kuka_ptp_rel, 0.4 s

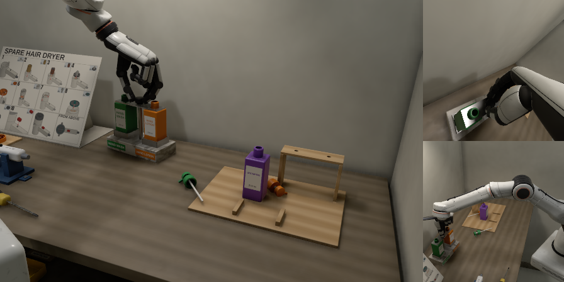R joints -40 46 67 -62 76 75, 696 372 999, 0 1 -100, 78 -63 -1, 20, tips 21 45 176, 34 85 178, 9 86 178, -14 61 80, -31 60 72. Torso joints 583. Base. Camera 61 -552 1306, 67 65 -37, 71 -71 4

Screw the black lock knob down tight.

PTP_REL {A1 -0.46, A2 7.02, A3 -12.29, A4 -3.47, A5 16.37, A6 1.56}
GRIP(4.9)
